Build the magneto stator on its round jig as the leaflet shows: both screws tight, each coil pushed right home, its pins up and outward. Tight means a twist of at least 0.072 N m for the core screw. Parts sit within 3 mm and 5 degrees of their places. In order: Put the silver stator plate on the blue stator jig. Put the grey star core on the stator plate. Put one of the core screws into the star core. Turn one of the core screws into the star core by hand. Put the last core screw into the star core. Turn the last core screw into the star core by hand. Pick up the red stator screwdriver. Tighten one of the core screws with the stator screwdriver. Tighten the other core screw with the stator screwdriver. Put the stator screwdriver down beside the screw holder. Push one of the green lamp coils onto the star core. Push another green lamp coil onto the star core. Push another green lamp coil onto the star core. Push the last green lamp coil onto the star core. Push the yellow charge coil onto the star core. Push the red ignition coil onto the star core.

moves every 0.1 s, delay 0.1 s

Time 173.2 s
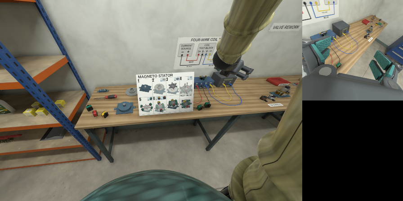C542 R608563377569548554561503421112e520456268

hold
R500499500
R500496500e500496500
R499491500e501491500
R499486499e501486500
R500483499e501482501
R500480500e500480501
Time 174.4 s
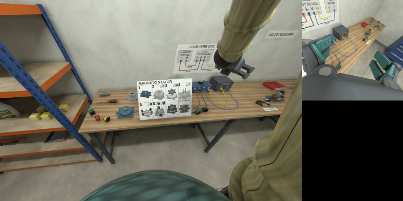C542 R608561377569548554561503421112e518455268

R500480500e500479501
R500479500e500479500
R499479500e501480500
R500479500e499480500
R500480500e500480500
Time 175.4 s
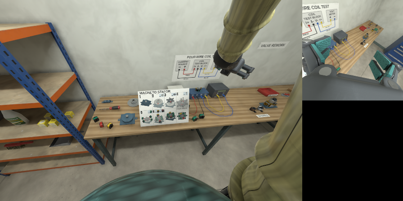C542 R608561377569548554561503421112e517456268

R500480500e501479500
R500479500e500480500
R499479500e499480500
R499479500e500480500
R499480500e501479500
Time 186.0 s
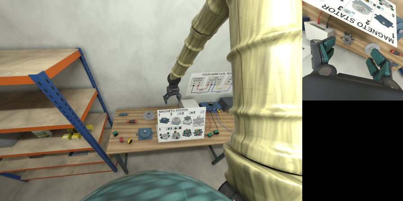C542 R538642407507598519402509486095e550485333

R466540515493528516500
R465540515492528515496e520544534
R465540515491528514500e517546533
R466540515489528514500e512548531
R465539515488528513500e509550529
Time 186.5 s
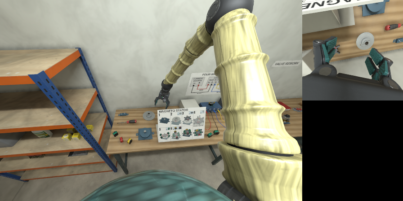C542 R519664415486599506410485540091e557507352

R465539515487528512497e507551526
R465539515486527511500e503553524
R466540515485527510500e500555522
R467538514484526509500
R469535513485523508500
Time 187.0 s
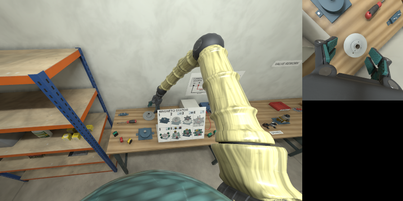C542 R500685424465593493447486584088e558536366

R477526509489517506500
R486516505493510504497
R493507502497505502500
hold
R500500500500500500500
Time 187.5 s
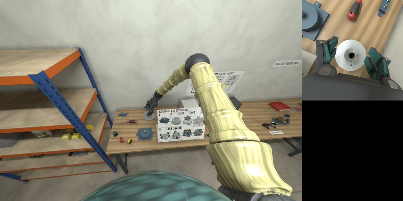C542 R489698428453587487473500596085e555554371

R500499500
hold
hold
R500503501
R499507502500500500494
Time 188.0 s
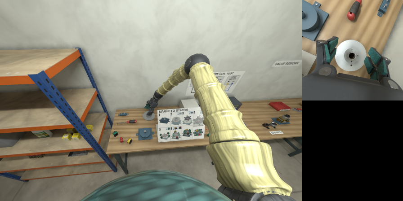C542 R489698429453587487473500596085e555554371

R499513503
R499518504501501500494
R499521503
R499521503
R499520501
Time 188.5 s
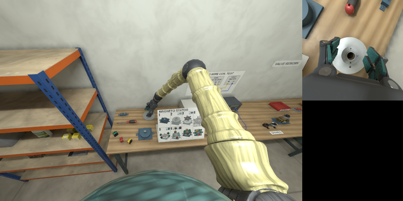C542 R489706430453587487474500597077e554561372

R499515500
R500509499
R500504500
R500502500
hold
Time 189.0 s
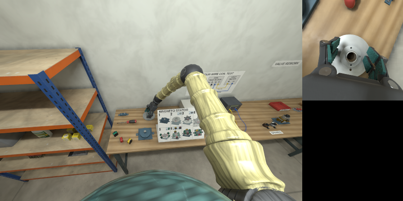C542 R489713431453587488474500597077e553567373

hold
R500499500500500501460
R500499499500500501460
R500500499500500500460
R499500500500500500460
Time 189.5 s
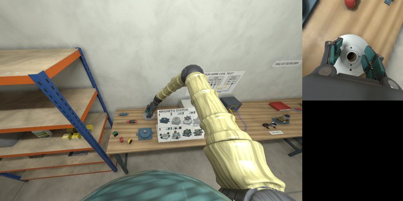C542 R489713431452587488474499597061e553568373

R499500500500500500490
R499500500500500500490
R500500500500500500490
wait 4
R499494500
R499487499
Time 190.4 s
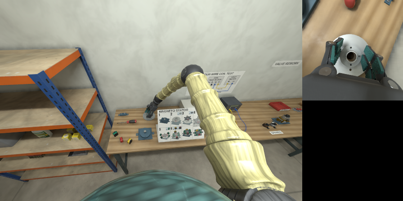C542 R489713431452587488474499597061e553568373

R499476497499503498500
R499468492499506497500
R498470482498516493500
R497479470496526490500
R495486461496534488500
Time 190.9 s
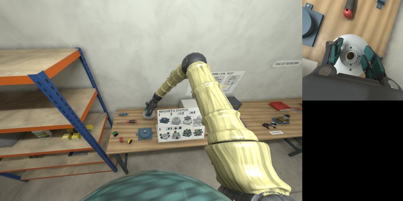C542 R488700425457590494492503600061e551552371

R495490456498540488500
R496491454499543489500
R497492453501544491500
R496492454503544494500
R495493453505544496500e482484489
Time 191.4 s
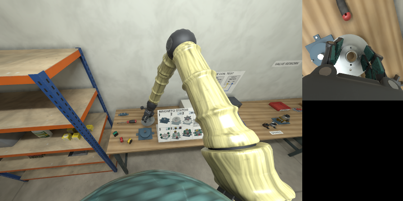C542 R486696401478596518565500576061e528529361

R496494454507543499500e500495498
R496495457509543501500e511509506
R496501467510540503500e512522512
R497507478511536504500e504531513
R498510488509527504500e501528511
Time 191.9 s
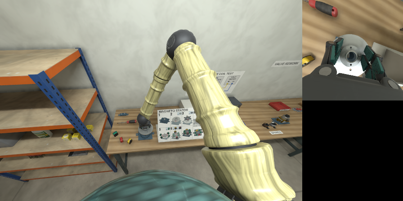C542 R484695379504590544600496500061e528533363

R499509496507517503500e500522508
R500504500504508502500e500512504
hold
R500499499
hold
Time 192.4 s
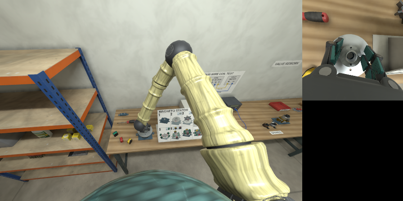C542 R484698378509587548599499483061e528539365

hold
R499501500
R499503500
R500505500499500500500
R500508500
R500510500
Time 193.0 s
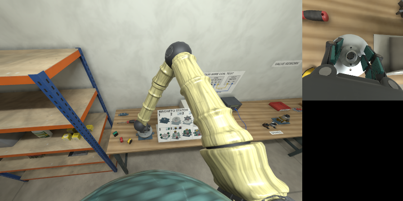C542 R484699378509587548599499484061e528540365

R499510500
R499510499
R500509499
R500506500
R499504499500500501500
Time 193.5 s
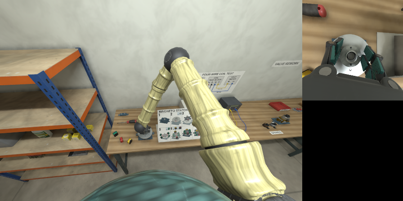C542 R484705378509587548599499484061e528546367

R499502499
hold
hold
R499501499
R499501499500501499516
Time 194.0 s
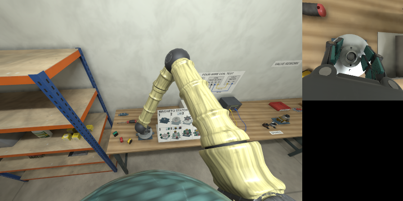C542 R484706378507587548599500484061e529547368

hold
hold
R500500500500500500500
hold
hold
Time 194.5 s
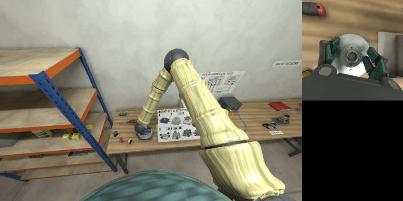C542 R484706378508587548599500484077e528547367

hold
hold
R499494500e498493498
R500488500e498487496
R501477500e503477494
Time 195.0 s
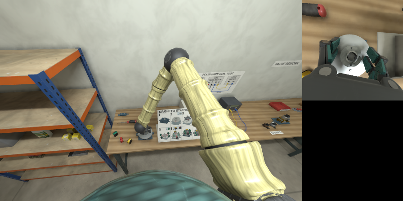C542 R483705378508587548599500484077e528546367

R502468501499499500500e507468491
R505458504499498499500e511458487
R508453505498496498500e513451482
R509449506497495498500e514447478
R511448507497495498497e515445474
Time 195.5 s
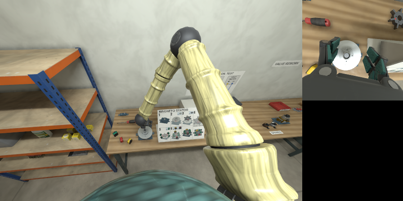C542 R486684380507588546599498488077e532527361

R512447508497494498500e514446470
R512447509497494498500e513447467
R511446508497494498500e512448464
R511448508497494498500e512453463
R515454511497495498500e515460466
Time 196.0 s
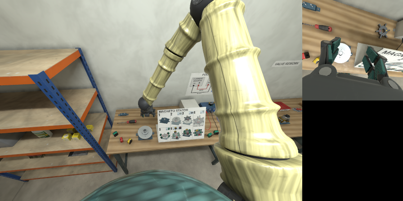C542 R492655384505590542600494500074e540498345

R521462514497495499500e521470473
R530476521497494499500e529484484
R538489526498494498497e535496496
R543497530498494498500e539504503
R544499531498494498500
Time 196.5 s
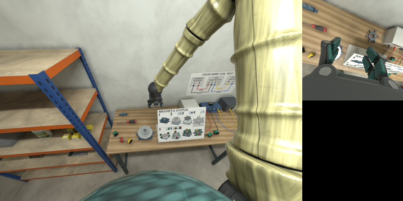C542 R508641395503592538599492511071e554485333

R544500530497494499500
R544501530497494499500
R543507529498494498500
R540516527498493498500
R535524525498493499500
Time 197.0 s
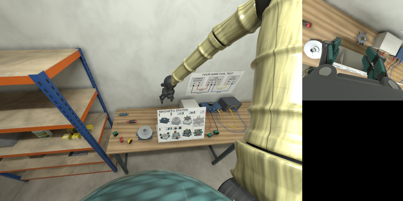C542 R532643411501594534597491523071e579493336

R530528521499495499500
R522523515500496499500
R512514508500497499500
R505506503
hold
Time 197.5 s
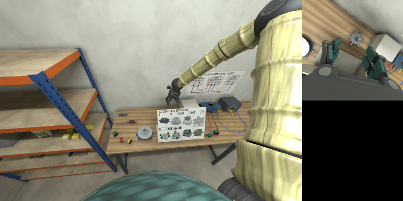C542 R545654420499595531594490531071e592506342

hold
hold
hold
R501506503499506500500
R503515506499514500509
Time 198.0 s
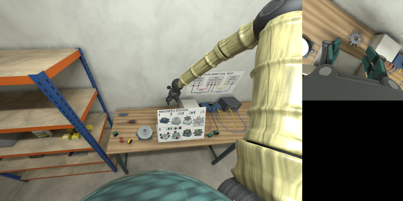C542 R545655420500595532595490530071e592506343

R505528512500526499500e458511521
R508538517500537498516e445518528
R508544520502542498500
R510546521505544497507
R511547520508544497500
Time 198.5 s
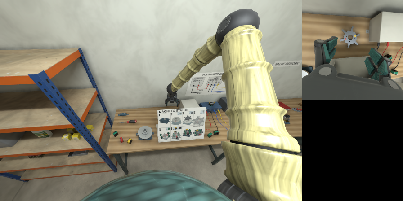C542 R549673428519595526595489471091e572515354

R511546520511544496507
R510545520513542495500e444549521
R509541519513538495500e451550517
R506531514511528496503e465540511
R504519508508518497500
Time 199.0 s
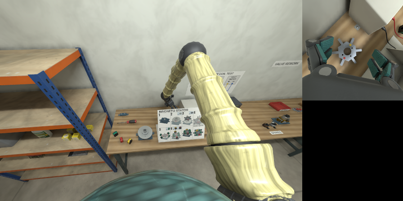C542 R555697438544588519547496412105e545540367

R503508503504509498500
R500501500502502499500
hold
hold
R500500500
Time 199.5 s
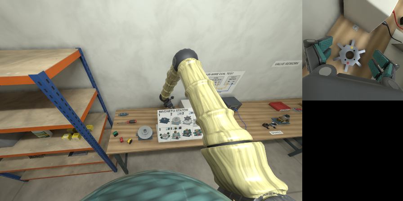C542 R555701440548586519536500407106e539548369

hold
R501500500
R501500500
hold
hold
hold
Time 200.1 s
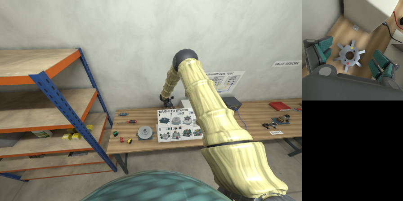C542 R556701440548586519536500407106e539548369

R501504500500500500497
R501509499500500500493
R501517499
R501523500
R500525499
R500521500500500500500
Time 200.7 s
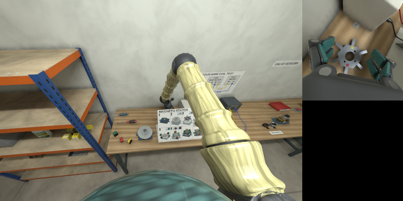C542 R556708440548586519536500407099e538554371

R499514499
R499507500
hold
R500500499
R500500499500500500460
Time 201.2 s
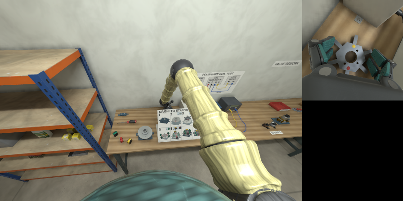C542 R556715440548586518536500407099e538560372

R500500500500500500460
R500500500500500500460
R500500499500500500460
R500500500500500500490
R500500500500500500490
R500500500500500500490
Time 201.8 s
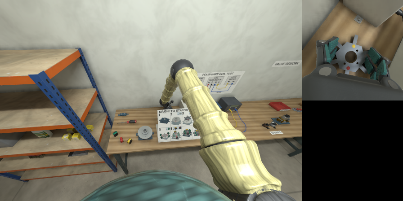C542 R556715440548586518536500407084e538560372

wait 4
R500493500
R499485500
R496473499499498500500
R489463496496496499500
R475466493491492498500e499476495
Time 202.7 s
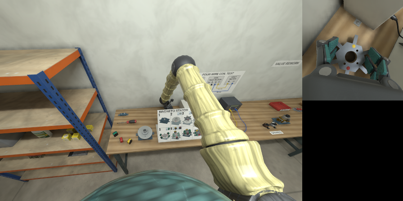C543 R555708439548586518538498408084e538555370

R462475490487487497500e497486497
R452483487483482497500e496492498
R448485487481480498500e495497499
R445486485480479498500
R445485485481479499500
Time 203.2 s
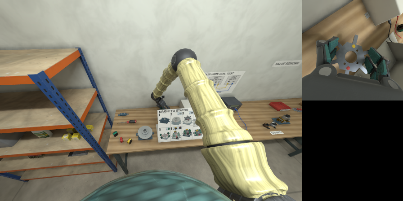C542 R533697433548587508562472427084e537547368

R444485485481479500500
R445486485480479500500
R445487485480479500500
R445487486480479501500
R445486486480479502500e480513500
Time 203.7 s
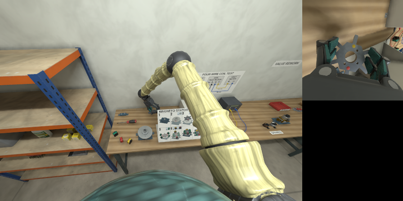C542 R504690426548587495583452471084e531550368

R445486485480480503500e478513499
R445486485480480503500
R446487485480479504500
R446487485481480505500
R448486485482480505500
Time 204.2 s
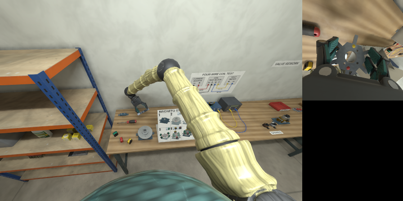C542 R475684418547586481587457523084e520559368

R454488483484481506500
R465492480489484509500
R488499476499489512500
R511504472508493516500e538459504
R525506468513495518500
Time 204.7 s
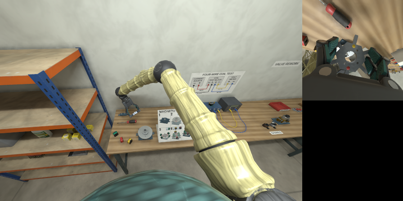C542 R458682407539590482581476554084e516560367

R529505466515497519500
R529507464516498519500
R529508464516498519500
R524505469512498515500
R517501478508499510500e491472487
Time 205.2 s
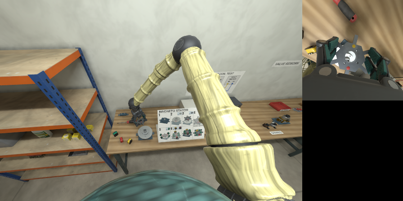C542 R472688390505599513583489554084e536534364

R514501485506500507500e484478488
R513502486506499506500e499491495
R513503484506499507500e531509507
R512505485506499508500e554525515
R511508487508498510500e565538517
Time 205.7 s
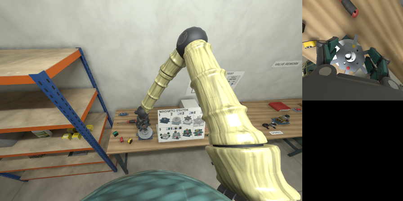C542 R479690382490596527584494554084e539527362

R508510489510498511500e565546514
R504509490510498511500
R502508494508498509500
R501506498505499506500
R500503499502500503500
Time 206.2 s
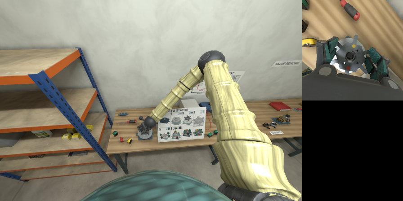C542 R482695378472587541583499556084e570550369

hold
R500497498
hold
R501498499
R500500500
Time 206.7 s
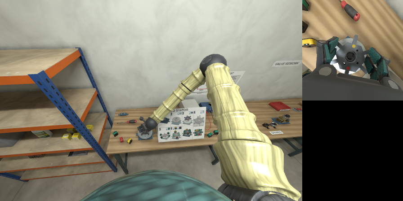C542 R482696378471586542583500556084e574554369

R499502500
R499503499
R500505499
R500507499
R500508499
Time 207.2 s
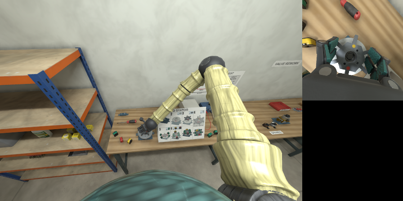C542 R482699378471586542583500556084e573556369

R500507499
R500505499
R500503499
hold
R500501499
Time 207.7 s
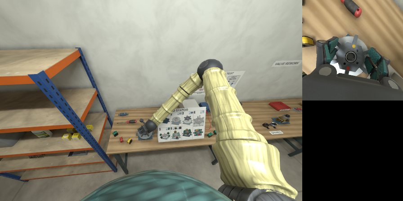C542 R482702378471586543583500556084e573560370

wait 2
R500500499
R500501499500500500515
hold
R499500500
hold
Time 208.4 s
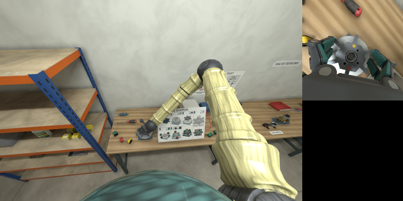C542 R482702378471586543583500556099e573560370

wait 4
R499499500
hold
hold
hold
R500494499
R499488499500500500497
R496480501500500499497
